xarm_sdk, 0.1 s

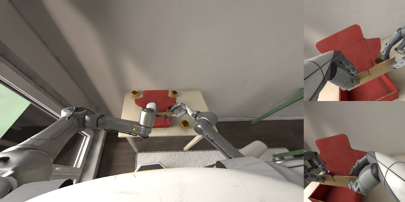R 486 -198 168, 12 75 -65, 99 -12 4, 17, tips 16 34 134, 25 67 135, 7 67 135, -11 43 71. L 493 -76 169, 8 -22 -97, -99 4 -9, 0, tips 17 -42 134, 25 -56 136, 7 -57 135, -11 -47 60. Base. Head -6 53. Camera 128 -9 799, 60 -6 -80, -10 -99 0
right.set_servo_cartesian([485.7, -197.7, 168.1, 176.3, -49.1, 86.0])
right.set_gripper_position(137)
right.move_thumb(15.9, 34.3, 134.2)
right.move_index(25.2, 67.1, 135.4)
right.move_middle(7.3, 67.2, 135.2)
right.move_ring(-10.6, 43.5, 70.7)
left.set_servo_cartesian([493.0, -76.3, 169.3, -174.5, -12.3, -93.3])
left.set_gripper_position(0)
left.move_thumb(17.2, -42.3, 134.0)
left.move_index(25.2, -56.5, 136.2)
left.move_middle(6.8, -57.1, 134.9)
left.move_ring(-10.8, -46.7, 60.4)
base.move(0.0, 0.0, 0.0)
head.move(-5.8, 52.6)

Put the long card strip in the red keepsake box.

right.set_servo_cartesian([486.5, -218.7, 181.5, 176.4, -48.6, 85.9])
right.set_gripper_position(162)
right.move_thumb(15.1, 32.5, 134.0)
right.move_index(25.2, 68.3, 135.4)
right.move_middle(6.8, 68.8, 135.2)
right.move_ring(-10.6, 43.4, 71.0)
left.set_servo_cartesian([492.9, -76.5, 169.4, -174.5, -12.3, -93.3])
left.move_thumb(18.5, -56.0, 129.1)
left.move_index(23.2, -47.7, 132.9)
left.move_middle(6.6, -51.7, 131.7)
base.move(0.1, 0.0, 0.0)
